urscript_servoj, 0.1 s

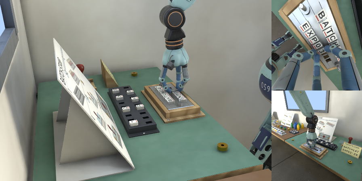R joints 8 30 111 1 35 56, 422 -66 875, -8 0 -100, 42 -91 -3, 17, tips 0 -9 147, 28 16 148, -7 4 146. Torso joints 283. Base. Camera 880 904 1307, -27 -88 -38, -95 32 -5
servoj([0.1421, 0.5292, 1.9444, 0.0162, 0.6152, 0.9829])
rq_move(224)
set_thumb([0.000, -0.009, 0.147])
set_index([0.028, 0.016, 0.148])
set_middle([-0.007, 0.004, 0.146])
set_torso([0.283])
set_base([0.000, 0.000, 0.0000])

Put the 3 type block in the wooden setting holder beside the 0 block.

servoj([0.1421, 0.5375, 1.9450, 0.0166, 0.6048, 0.9823])
rq_move(251)
set_thumb([0.000, -0.007, 0.147])
set_index([0.023, 0.014, 0.147])
set_middle([-0.005, 0.004, 0.145])
